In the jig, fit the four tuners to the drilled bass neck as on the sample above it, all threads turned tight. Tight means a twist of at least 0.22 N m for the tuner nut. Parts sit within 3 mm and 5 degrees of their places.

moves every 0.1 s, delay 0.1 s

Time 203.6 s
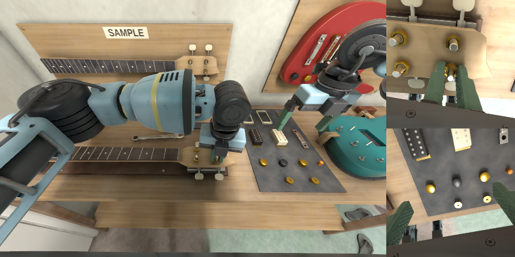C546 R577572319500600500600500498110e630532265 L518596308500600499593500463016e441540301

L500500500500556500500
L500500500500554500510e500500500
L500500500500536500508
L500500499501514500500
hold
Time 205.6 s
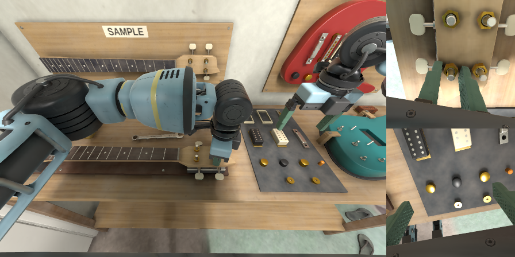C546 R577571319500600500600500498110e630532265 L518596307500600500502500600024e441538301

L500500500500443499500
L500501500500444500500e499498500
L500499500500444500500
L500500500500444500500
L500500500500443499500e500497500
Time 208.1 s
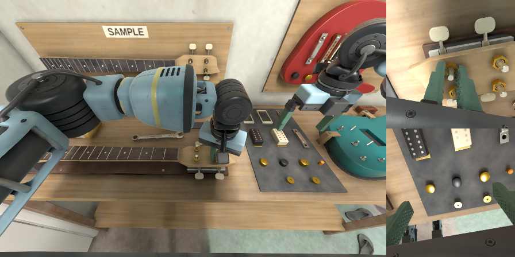C546 R577571319500600500600500498110e630532265 L518595307500600500419500559016e441537301

L500502500500555500500
L500502500500556500500e500501500
L500502500500556501500
L500502500500556501500
L500502500500555500500e499501500
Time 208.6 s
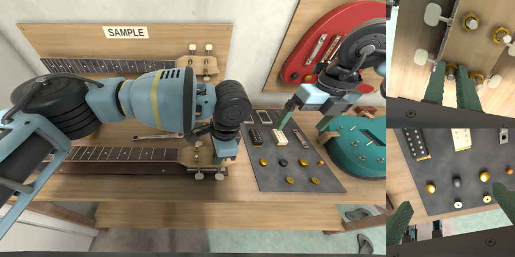C546 R577572319500600500600500498110e630532265 L518595308500600500499500600016e441538301

L500502500500555500500
L500502500501556501500
L500502500501556501500
L500502500500551500500e500501500
L500502500500545500500
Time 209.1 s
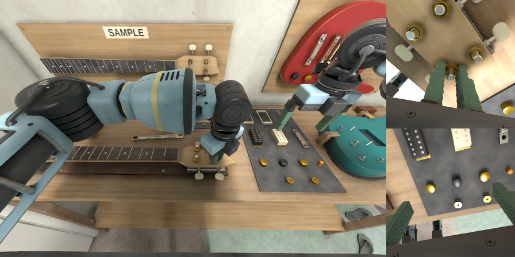C546 R577572319500600500600500498110e630532265 L518596308500600500585500553016e441539301

L500502500500537500500
L500502500500530500500
L500502500500525500500
L500501500500520500500
L500501500500515500500
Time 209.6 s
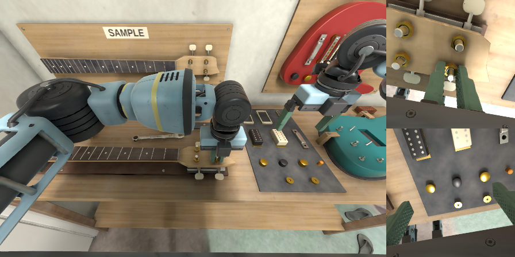C546 R577572319500600500600500498110e630532265 L518596308500600500600500495016e441540301

L500501500500511500500
L500501500500507500500
L500501500500504500500
hold
hold
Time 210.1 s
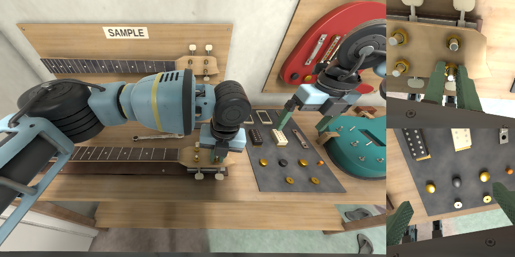C546 R577572319500600500600500498110e630532265 L518596308500600500599500485016e441541301

L500501500500502500510
L500501500500502500509
hold
hold
L500497500
L500488500
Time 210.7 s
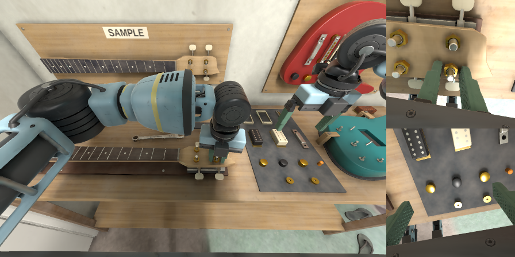C546 R577572319500600500600500498110e630532265 L518596308500600500599500484025e441541301

L498478499500500500504e497484499
L493473498
L483471497500500500516
L467473494
L457474492500500501512
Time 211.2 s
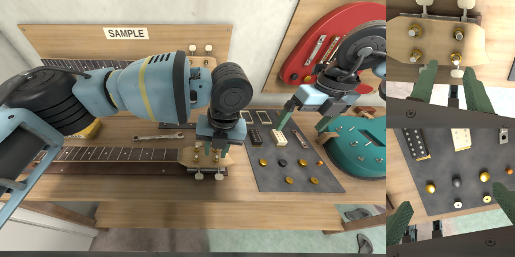C546 R577572320500600500600500498110e629532265 L513584307501600500599499484043e433533301

L457477492
L464481493499500500505e466488494
L475487495e475491494
L484492497e486496497
L493495499500500501500e495497499
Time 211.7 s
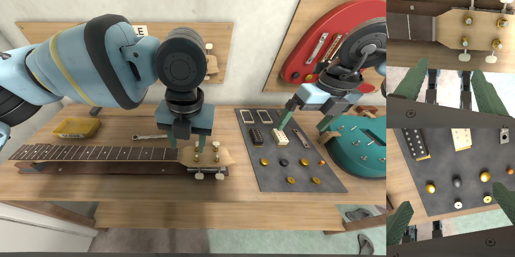C546 R577571319500600500600500498110e630532265 L495572303500600500599499484060e418527298

hold
hold
hold
hold
hold
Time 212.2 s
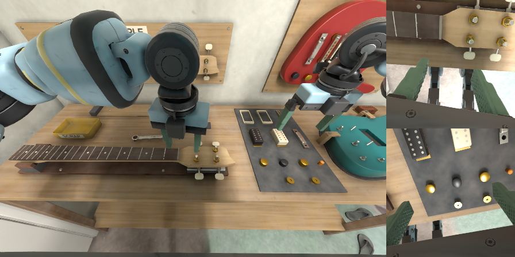C546 R577571319500600500600500498110e630532265 L493572303500600500599500484060e417527297

hold
hold
hold
hold
hold
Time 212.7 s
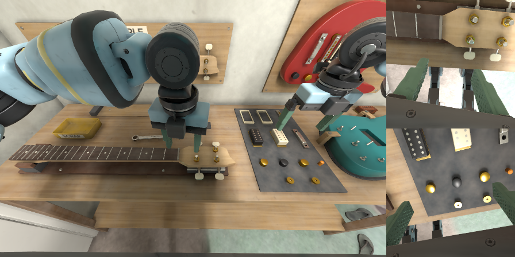C546 R577571319500600500600500498110e630532265 L493572303500600500599500484060e417527297

done
